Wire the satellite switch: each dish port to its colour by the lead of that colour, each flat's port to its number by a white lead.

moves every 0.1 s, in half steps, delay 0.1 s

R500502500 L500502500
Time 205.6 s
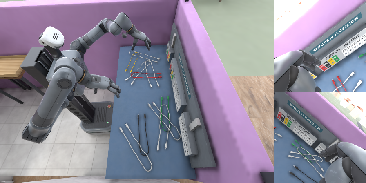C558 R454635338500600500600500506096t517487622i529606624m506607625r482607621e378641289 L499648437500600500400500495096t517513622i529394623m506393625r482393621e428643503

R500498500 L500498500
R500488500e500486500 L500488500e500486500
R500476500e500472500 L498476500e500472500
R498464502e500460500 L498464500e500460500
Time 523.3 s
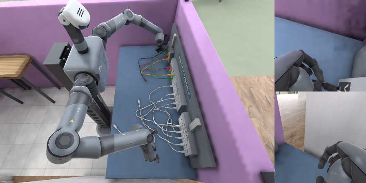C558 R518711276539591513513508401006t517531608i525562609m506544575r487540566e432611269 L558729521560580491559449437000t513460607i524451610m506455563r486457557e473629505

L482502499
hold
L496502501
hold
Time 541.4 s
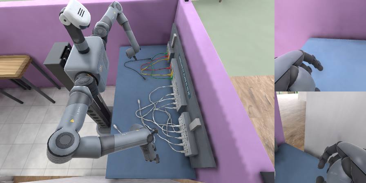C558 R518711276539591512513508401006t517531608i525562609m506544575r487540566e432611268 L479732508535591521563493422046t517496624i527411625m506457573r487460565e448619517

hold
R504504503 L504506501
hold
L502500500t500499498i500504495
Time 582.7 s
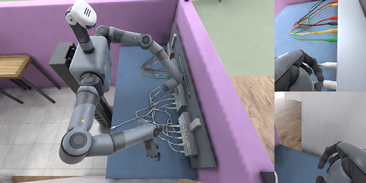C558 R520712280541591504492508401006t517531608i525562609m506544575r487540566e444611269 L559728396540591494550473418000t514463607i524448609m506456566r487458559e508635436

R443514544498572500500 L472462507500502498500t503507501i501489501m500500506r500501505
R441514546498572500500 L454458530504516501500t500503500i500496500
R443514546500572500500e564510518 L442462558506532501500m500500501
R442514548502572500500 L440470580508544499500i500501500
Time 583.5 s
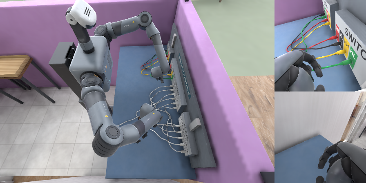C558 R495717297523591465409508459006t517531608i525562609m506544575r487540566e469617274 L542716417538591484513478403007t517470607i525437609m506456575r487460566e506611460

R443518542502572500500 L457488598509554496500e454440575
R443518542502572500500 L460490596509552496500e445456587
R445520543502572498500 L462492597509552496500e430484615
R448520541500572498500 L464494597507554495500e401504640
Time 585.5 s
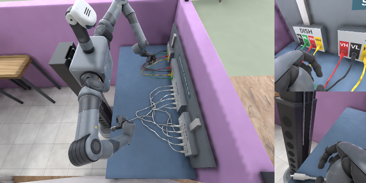C558 R451735327461591488486507599006t517531608i525562609m506544575r487540566e447622267 L525711460525591468434492425006t517470607i525438609m506456575r487460566e464604510

hold
hold
hold
R482516497500502500500
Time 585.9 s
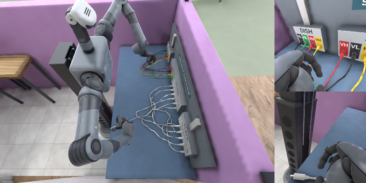C558 R451735327461591488486507599006t517531608i525562609m506544575r487540566e447622267 L525711460525591468434492425006t517470607i525438609m506456575r487460566e464604510

R465530493500504500500
R465544493500504500500
R476550496
R488542498500502500500
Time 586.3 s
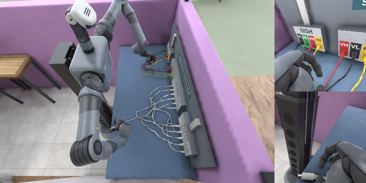C558 R445742326460591489488507599006t517531608i525562609m506544575r487540566e448624267 L524711460525591468434492425006t517470607i525438609m506456575r487460566e464604510

R496526499
R500512500
hold
Rt499500501
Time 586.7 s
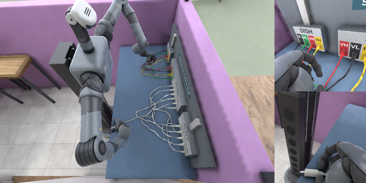C558 R444746326460591489489507599006t518530607i525562609m506544575r487540566e450628267 L525711460525591468434492425006t517470607i525438609m506456575r487460566e464604510

R500506500
Rt499501501i500498501
Rt499504501i499496501
Ri499495500
Ri499495500
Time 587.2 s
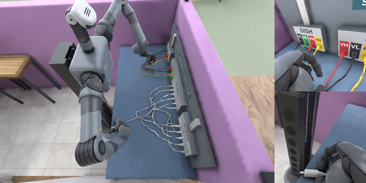C558 R444746326460591489489507599004t518531607i525560609m506544575r487540566e450628267 L525711460525591468434492425006t517470607i525438609m506456575r487460566e464604510

Rt499502501i499495500
Ri499495500
Rt500501499i500497498
Rt500508497i499491495m500500497r500501498
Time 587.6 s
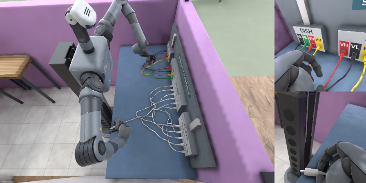C558 R444746326460591489489507599000t518533607i525555610m506544575r487540566e450628267 L525711460525591468434492425006t517470607i525438609m506456575r487460566e464604510

Rt501514494i499487491r500500497
R500506500t502515494i499487491m500500497r500500497
R500502500m500500497r500500497
R502486500m500500497r500500497
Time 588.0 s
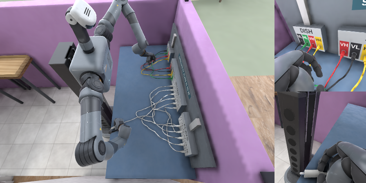C558 R444746326460591489489507599000t517536606i524553608m506544572r487540564e450628267 L525711460525591468434492425006t517470607i525438609m506456575r487460566e464604510

R506462501500498500500i499487492m500500497r500500497
R528440505498484500500t502509497i499490494m500500497r500500497
R553430508496470499500t502507497i499491495m500500497
R573438510494452501500t503509497i499490494m500500497r500501498e547486511
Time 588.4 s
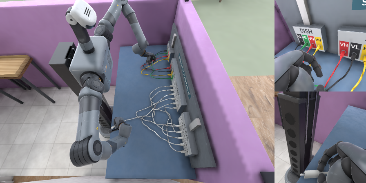C558 R447738326461591487485507599000t516537606i524553609m506544568r487540560e447623267 L525711460525591468434492425006t517470607i525438609m506456575r487460566e464604510

R586452510491438502500t503511496i499488493m500500497r500501498e584504520
R592464509487432504500t504512494i499487491e608514532
R590472511486430501500t504514493i499485490m500501498r500501499
R590478511486430499500
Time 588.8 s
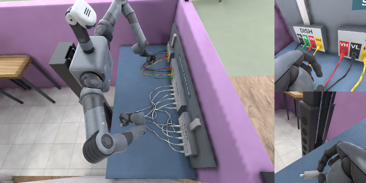C558 R464727327471590467446513583000t516537607i524553609m506544564r487541557e462623271 L525711460525591468434492425006t517470607i525438609m506456575r487460566e464604510

R590482511486432497500r500501499
R588484510489432496500t505514493
R588488508491430494500
R590492507498432491500e557488555
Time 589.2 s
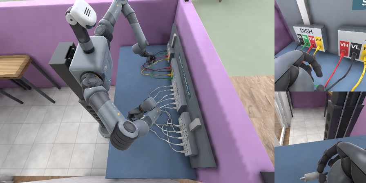C558 R484723328495586449412521544000t514537606i524551608m506545563r486542556e483625282 L525711460525591468434492425006t517470607i525438609m506456575r487460566e464604510

R591492505501432492500
R589494502505430493500
R589498502509430496500
R591500501513430498500
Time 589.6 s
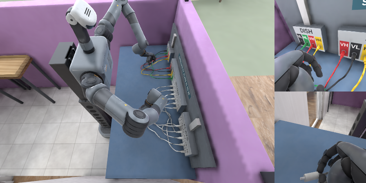C558 R505721329525586456404526495000t514537606i524551608m506545563r486543556e492623292 L525711460525591468434492425006t517470607i525438609m506456575r487460566e464604510

R591502501514428501500
R594506499514428503500
R596510499514428503500
R598516500512430502500
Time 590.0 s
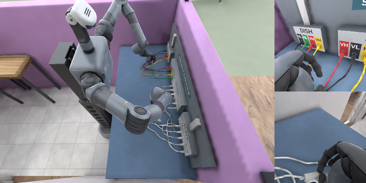C558 R525721330542589483418528450000t514537606i524551608m506545563r486543556e494620294 L525711460525591468434492425006t517470607i525438609m506456575r487460566e464604510

R594522499508434501500e508498512
R575528500506456501500
R555526502502480498500
R526518501
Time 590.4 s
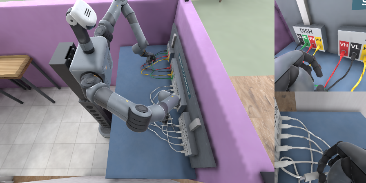C558 R545726331542590508447531421000t514537606i524551608m506545563r486543556e496621297 L525711460525591468434492426006t517470607i525438609m506456575r487460566e463604510

Rt505513494i499488492
Rt504508497i499492495 L498502500
Rt504506498i500493496
hold
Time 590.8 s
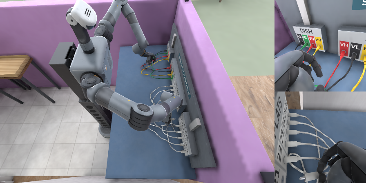C558 R548728332543590509450532420000t514537607i524551609m506545563r486543556e497623298 L525711460525591468434492425006t517470607i525438609m506456575r487460566e463604510

Rt504507497
R514504499501500504500
R535504496504502511500
R539508497504502511500
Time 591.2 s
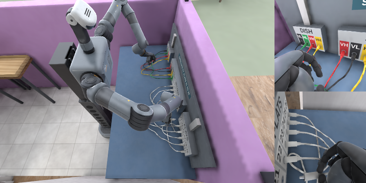C558 R549728332542590509449532420000t514537607i524551609m506545563r486543556e497623298 L524711460525591468434492425006t517470607i525438609m506456575r487460566e463604510

R525516498
R508518499t504509496i499491495
R502512498t504507497i499493496
hold
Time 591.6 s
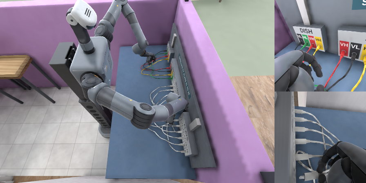C558 R555730331537592510447530421000t514537607i524551609m506545563r486543556e499627301 L525711460525591468434492425006t517470607i525438609m506456575r487460566e463604510

Rt504508497
hold
hold
R502502500
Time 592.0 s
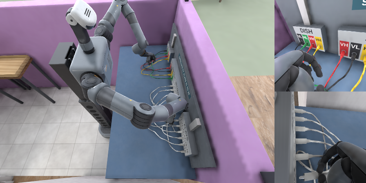C558 R555731331537592510447530421000t514537608i524551609m506545563r486543556e499627301 L524711460525591468434492425006t517470607i525438609m506456575r487460566e463604510

R506502503
R508502503
R508502501
R508502499
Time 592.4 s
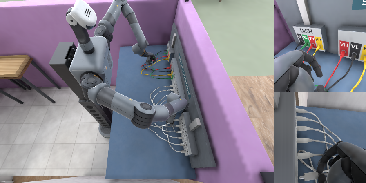C558 R556731332537592510447530421000t514537608i524551610m506545563r486543556e499627302 L524711460525591468434492425006t517470607i525438609m506456575r487460566e463604510

R508502499
R506500499500500498500
R508496499499498496500t504509496i499490494
R508496501499498494500t504511495i499489493
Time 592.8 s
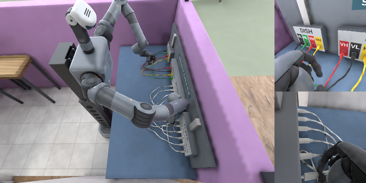C558 R557731331538592510447531421000t514537608i524552610m506545563r486543556e500628302 L524711460525591468434492426006t517470607i525438609m506456575r487460566e463604510

R508496501t505512493i499487491
R510494502499498496500t505514492i499486490
R510492502499498494500t506515492i499485489
Rt506516491i499484488
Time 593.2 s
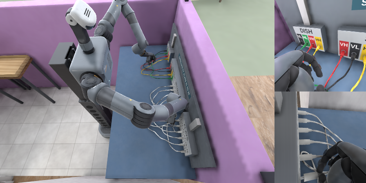C558 R557730331540591510449531420000t514538608i524552610m506545563r486543556e499627302 L524711460525591468434492426006t517470607i525438609m506456575r487460566e463604510

hold
R509498506
hold
hold
R513500506
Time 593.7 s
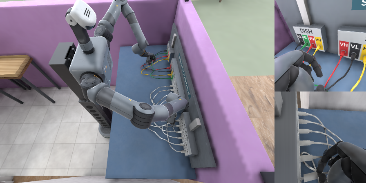C558 R557729331541591510449532420000t513538608i524552610m506545563r486543556e499626301 L524711460525591468434492426006t517470607i525438609m506456575r487460566e463604510

R517500509
R520498512
R522498512
R524498513
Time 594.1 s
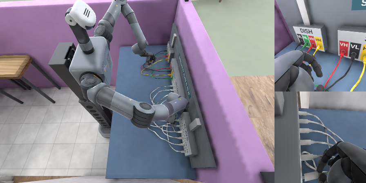C558 R558730331541591509448532420000t513539607i524553610m506545563r486543556e500627302 L524710460525591468434492426006t517470607i525438609m506456575r487460566e463604510

R526498511
R528496511
R531496510
R529496509
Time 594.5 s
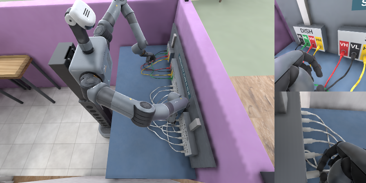C558 R560729332541591509449532420000t512541606i525555611m506545563r486543556e500628303 L524710460525591468434492426006t517470607i525438609m506456575r487460566e463604510

R522498512
R513498508
R501500504
R493500505
